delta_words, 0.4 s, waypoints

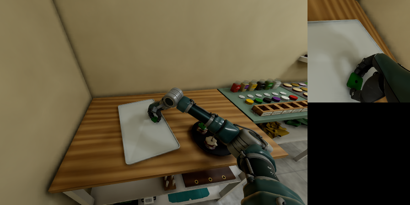R 7 493 489, 1 100 -1, -68 1 73, 34, tips 15 23 124, 24 72 125, 7 72 125, -10 40 64, -21 39 58. Base. Head -14 37. Camera 1372, 0 61 79, 100 0 0

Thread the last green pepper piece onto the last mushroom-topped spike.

R right 1 up 15 near 1 close 16t500507499i500496499m500496499r500500497l501500497 B500500500
